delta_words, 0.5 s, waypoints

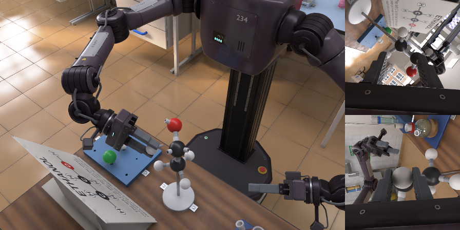R -72 631 482, 85 39 -36, -41 91 2, 29. L 197 702 402, -93 28 23, -36 -82 -46, 47. Base. Camera 1653, -2 72 69, 100 3 0

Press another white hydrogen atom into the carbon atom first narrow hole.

R right 9 down 4 near 21 cw 1 close 29 L near 1 tipaway 0 B500500500
